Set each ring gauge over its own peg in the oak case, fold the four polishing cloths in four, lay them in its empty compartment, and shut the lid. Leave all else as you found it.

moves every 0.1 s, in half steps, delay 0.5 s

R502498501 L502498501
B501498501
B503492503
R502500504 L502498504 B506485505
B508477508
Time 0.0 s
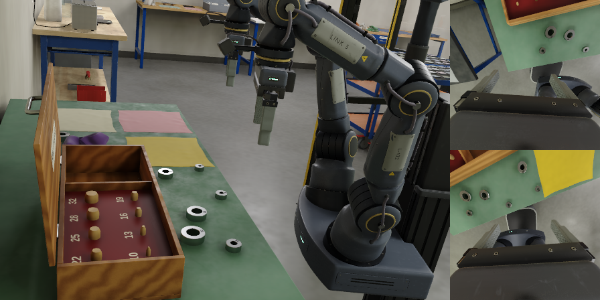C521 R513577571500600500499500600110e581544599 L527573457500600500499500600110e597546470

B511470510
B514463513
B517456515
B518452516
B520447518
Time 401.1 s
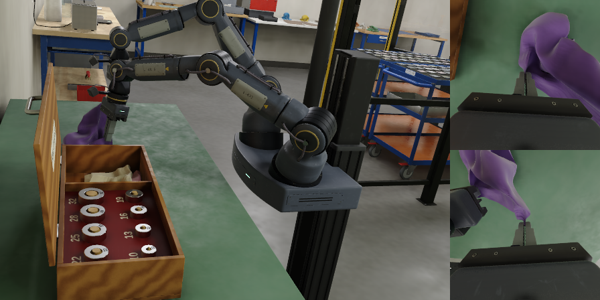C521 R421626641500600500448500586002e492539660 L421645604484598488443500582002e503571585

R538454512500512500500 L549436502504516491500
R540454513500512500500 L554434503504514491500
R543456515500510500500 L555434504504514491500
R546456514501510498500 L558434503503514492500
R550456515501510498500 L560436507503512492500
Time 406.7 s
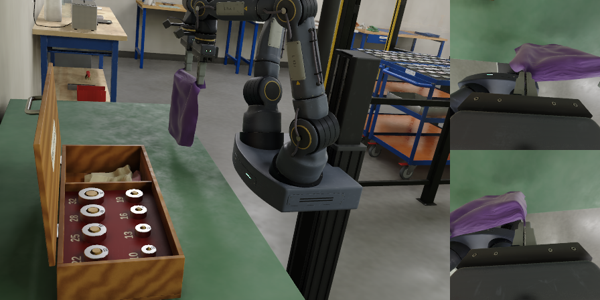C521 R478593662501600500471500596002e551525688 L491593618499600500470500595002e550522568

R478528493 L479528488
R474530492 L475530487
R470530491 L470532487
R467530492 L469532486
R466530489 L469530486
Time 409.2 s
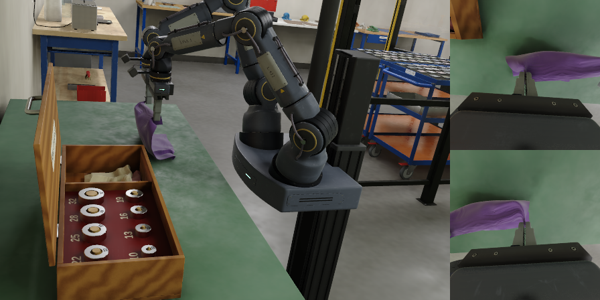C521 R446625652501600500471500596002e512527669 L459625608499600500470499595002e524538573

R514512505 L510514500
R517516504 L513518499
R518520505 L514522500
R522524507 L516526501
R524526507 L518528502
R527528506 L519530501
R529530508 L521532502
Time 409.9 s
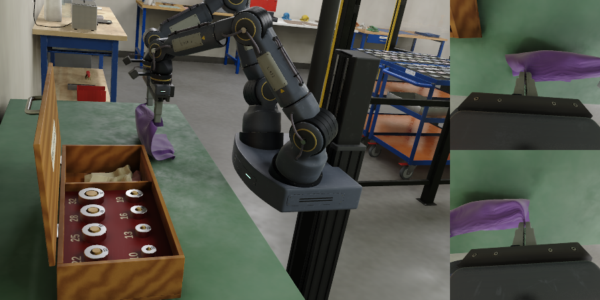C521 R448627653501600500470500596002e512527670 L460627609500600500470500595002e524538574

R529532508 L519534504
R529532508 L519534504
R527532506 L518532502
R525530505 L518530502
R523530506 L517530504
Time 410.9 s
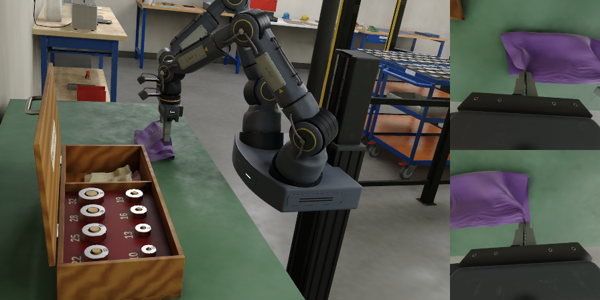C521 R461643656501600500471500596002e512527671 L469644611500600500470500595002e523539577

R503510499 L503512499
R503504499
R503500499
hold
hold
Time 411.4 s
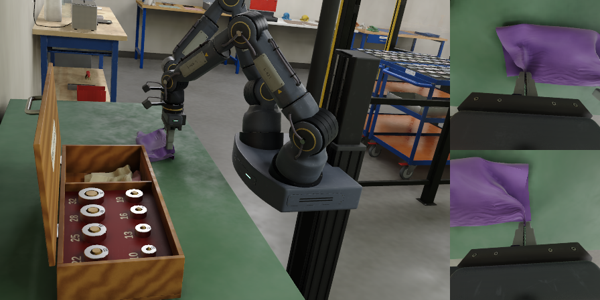C521 R465650658501600500471500596002e509528670 L472650612500600500470500595002e522541579

hold
R504500501 L504500498
R506502502 L503502499
R508502503 L503504499
R511504502 L504504501
R511504502 L504506501
R511504502 L503506499
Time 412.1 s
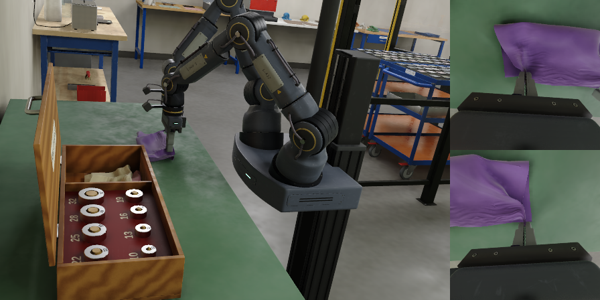C521 R465652658501600500471500596002e508529670 L472652612500600500470500595002e521542580

R508506503 L503506499
R506506502 L503504499
R506504499 L503504499
hold
R503500499
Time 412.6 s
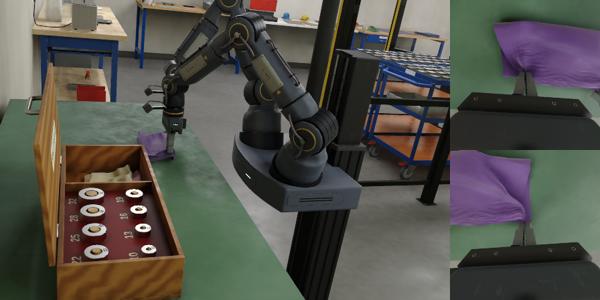C521 R467653659500600500471500596002e508529670 L472654613500600500470500595002e521543580

L503504499
hold
hold
L503502499501500498510
L503502499501500498506
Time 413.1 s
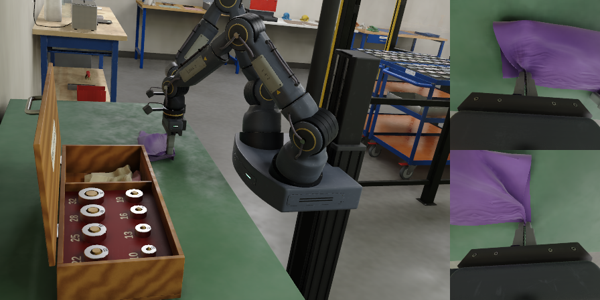C521 R468655659500600500471500596002e507529670 L472655613499600500470500595002e521543581

hold
hold
hold
hold
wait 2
L502500497500500500506
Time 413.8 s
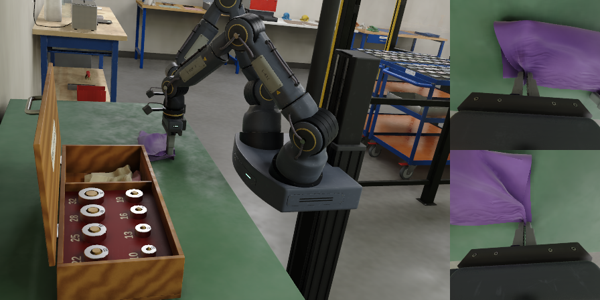C521 R468655659500600500471500596002e507529670 L472655613500600500470500595007e521543581

L505500493502500501500
L504500491502500501513
L503498492502500501500
R501498498500500500510 L503500492502500501506
R501498498500500500504 L506500492503500502500
R503498499500500500506 L506500492503500502507
L504500491
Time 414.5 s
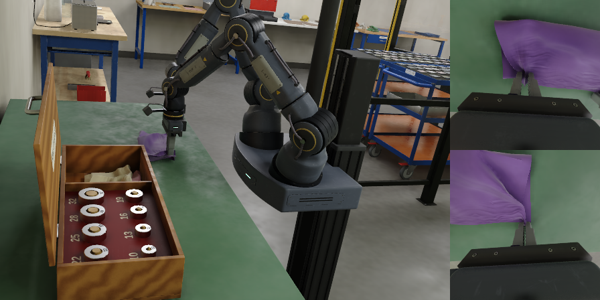C521 R468655659500600500471500596002e507529670 L472655612500600501470499595018e520543580

R503500499500500500497 L503500492503500499507
L505500493
R501498498500500500506 L505502493502500501500
L505502493502500501500
R501498498499500502504 L505502493
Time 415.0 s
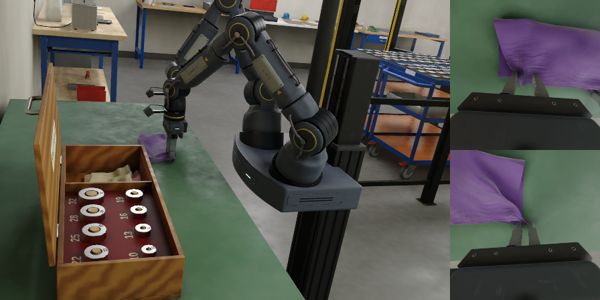C521 R468655659501600500471500596012e507529670 L473655610498600503470497595032e521542578

L503502495502500501500
R503498499502500501503
hold
hold
hold
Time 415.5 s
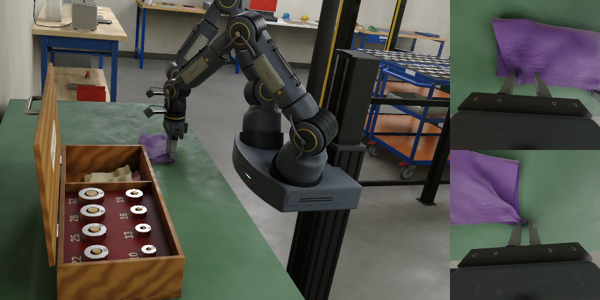C521 R468655659501600500471500596019e507529670 L473655609498600504470495595039e521541576

R501498498500500500507
hold
hold
hold
R503498499500500500507
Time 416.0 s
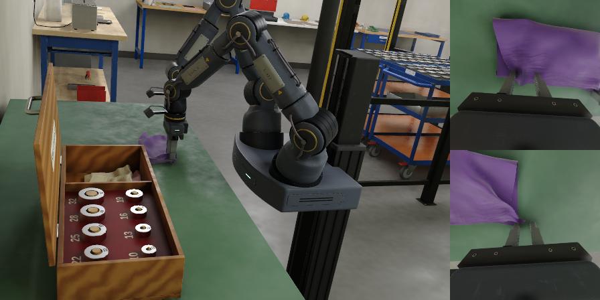C521 R468655659500600500471500596022e507529670 L473655609498600505470495595039e521541576

hold
hold
R501500498
hold
R503502499
R503502499
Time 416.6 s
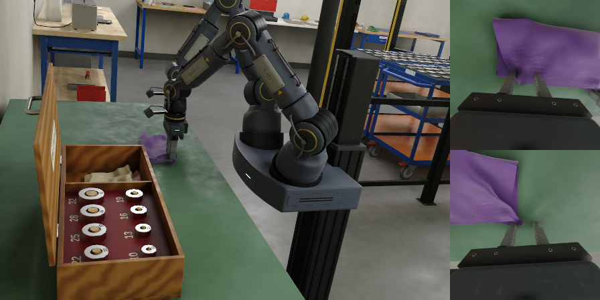C521 R468655659500600500471500596036e507529670 L473655609498600505470495595039e521541576

R503504499
hold
hold
R501502498 L501502496
L501502491
R503502499 L502502489
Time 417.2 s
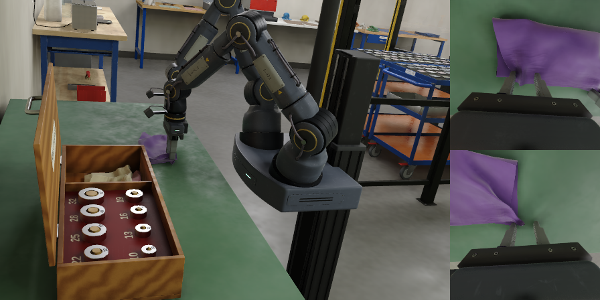C521 R468656659500600500471500596036e507530670 L473655609498600505470495595039e521541576

L501502488
L500502486
L501502484
L501502484
L500502483
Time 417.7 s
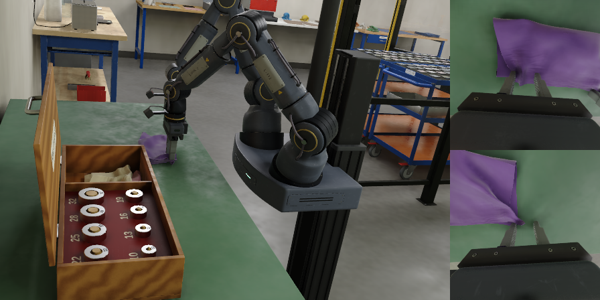C521 R468656659500600500471500596036e506530670 L473655608498600505470495595039e521541575

L501502481
L501502484
L500504486
L502504487
L502502489
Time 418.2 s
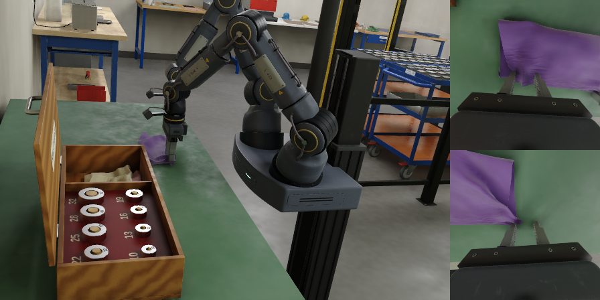C521 R468656659500600500471500596036e506530670 L473655605498600505470495595039e521540573

L501502491
hold
hold
hold
hold
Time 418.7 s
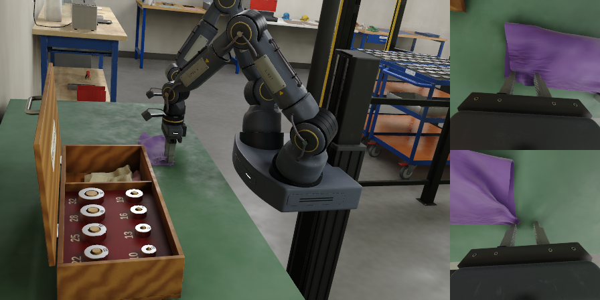C521 R468656659500600499471501596036e506530670 L473655601498600505470494595039e521540571

R503496499 L502494497
R503488499 L502486497498504499500
R503478499 L503476499498516499500
R503470499 L503466499500530500500
R503466499 L503460499500536500500
R501462498 L501456498497538501500
R501458498 L498452499497538501500
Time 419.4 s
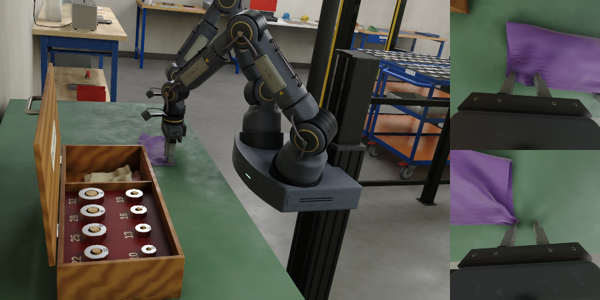C521 R468655659500600500471500596036e507530670 L473654600498600505470495595039e521540570

R503456499 L497450498497538501500
R503456499 L495452497497538501500
R503458499 L493456495497536501503
R501458498 L492460494497538501500
R501460498 L491464496497538501504
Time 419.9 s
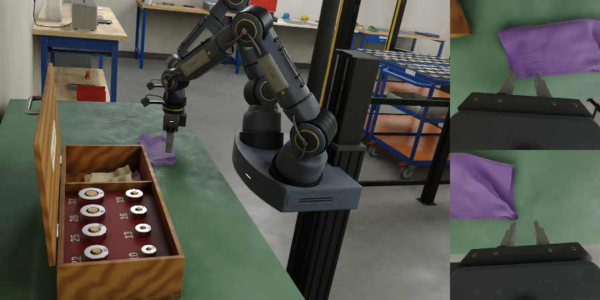C521 R468647659500600500471500596036e514527672 L473644600500600503500497600039e524537566

R503466499 L489472495499536502500
R503470499 L488480497500536500506
R502476497 L487488494500536500500
R501482498 L487496494500538500500
R503490499 L485500494500538500500
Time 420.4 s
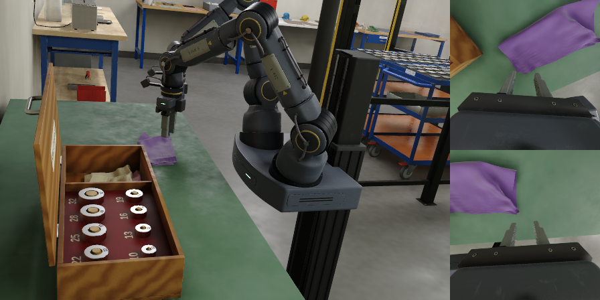C521 R468635659500600500471500596036e523524675 L470632600500600501536499593039e526534561

L485500494500536500504
L485500494500536500500
L485498494499538502500
L485498497502538501500
L484498501502538501504
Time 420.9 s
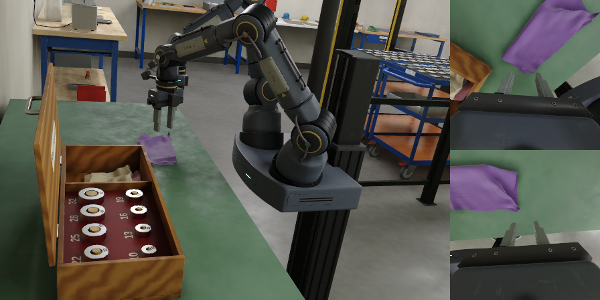C521 R468628659500600500471500596036e528523677 L466629599500600500567500575045e525536558

L482500505503538502500
R502498497 L483500510503538502500
R503498492 L485498511503536502500
R503498488499498502503 L484498513504536501500
R504498481 L484498516506536502500
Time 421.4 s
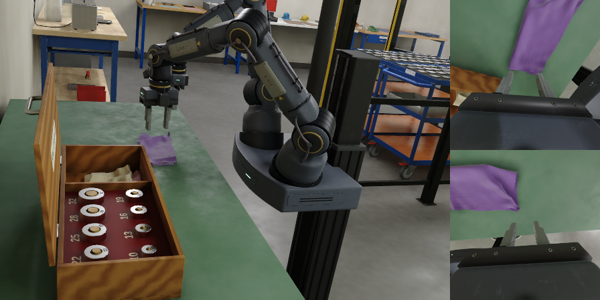C521 R468628659500600500471500596036e528523677 L462628598500600501587500550049e521539555

R504498476499498502505 L486500520506536502503
R506500470499498504500 L488498521507538500500
R505500465499496504500 L490498522507538500500
R503498463499496504500 L491498523506536499500
R505498460498496503505 L493500524506538499500
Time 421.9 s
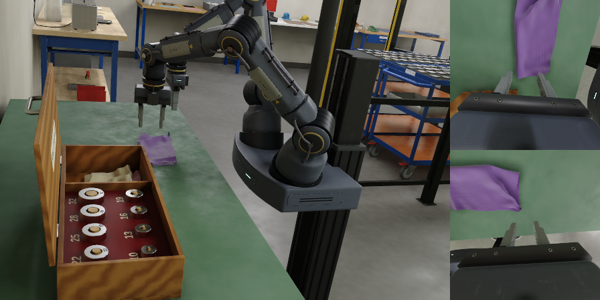C521 R468628658500600500470500595036e528523677 L456629601500600504599499512053e516543554

R505498460498496503500 L496500524506536499500
R505498457499496504503 L495498521506536499500
R505498457499498504500 L495498521506536499500
R508498457498498503500 L498500518504536498500
R507498458498496503500 L499500516504538498500
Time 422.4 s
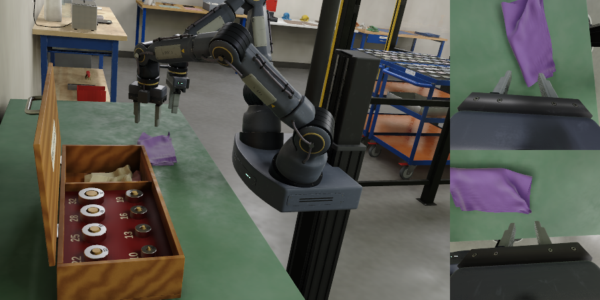C521 R469628649496600499467500594046e528523676 L452629607503599510597499476056e511549555

R505498460499496504505 L498498513504538498500
R504498462499496504500 L498498511504536498500
R505498465498496503500 L499500509501538498500
R503498471498498503500 L501498506500538500500
R504500473498498503500 L503498502500536500500
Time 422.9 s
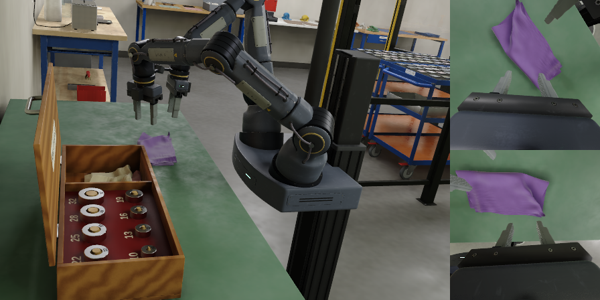C521 R470628637493600497464500593049e526523674 L451629613509599512582499443056e506556558

R506500477 L504500498500536500500
R504498483499498502503 L501498498502534501500
L503498499500522500500
hold
L504500498500500500500
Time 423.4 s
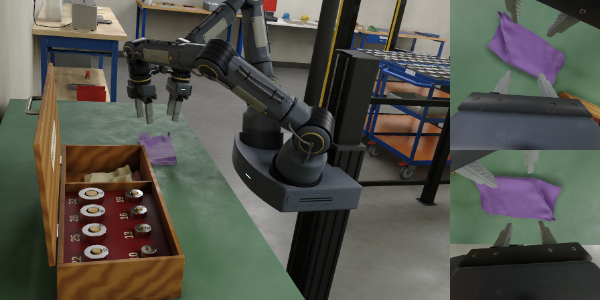C521 R470628629490599496462500592054e524522671 L450629616514598510560499420056e503561562

hold
hold
hold
R501510498500502500500 L499510502500502500500
R501524498500504500500 L498524503500504500500
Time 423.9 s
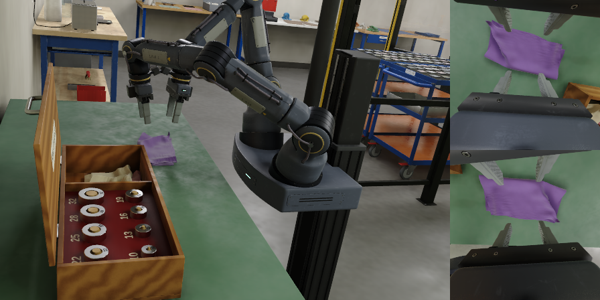C521 R471628625489599495460500592057e523522670 L450629616517598506539499408056e502564564

R500538500500506500500 L497538505502506501500
R497548501502508501500 L495546507501506503500
R497556501502508501500 L495554507499506502500
R498558499500508500500e459512457 L494558508500508500500
R498556499500506500500 L495556507502506501500
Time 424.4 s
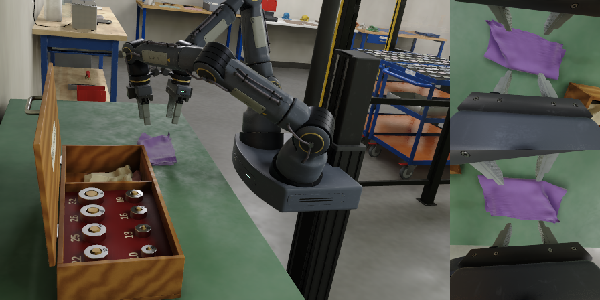C521 R471629625489599495461500592057e523523670 L450630616517598507539500408056e502564564

R498550499499504502500 L497550505502504501500
R500540500 L502540501
R503532499 L503532499
R503518499502500501500 L501518498
R503510499 L501510498
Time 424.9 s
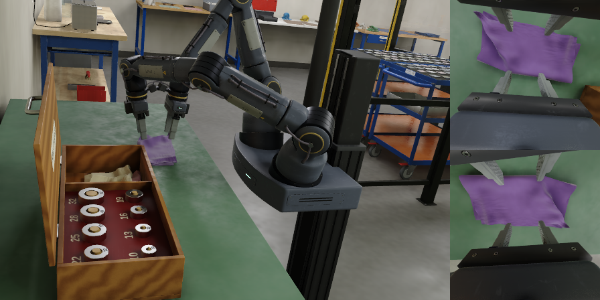C521 R469645626489599496468500595057e514525661 L447645618517598506532500405056e499571567

R503508499 L503508499
R503508499 L503508499
R503506499 L503504499
R503504499500500500497 L503502499
R503504499500500500496
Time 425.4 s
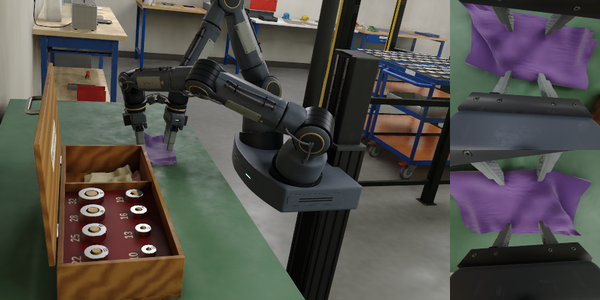C521 R469654626488599497469500595057e506528654 L447654619517598506531500405056e497577568

R503504499500500500509
hold
hold
hold
hold
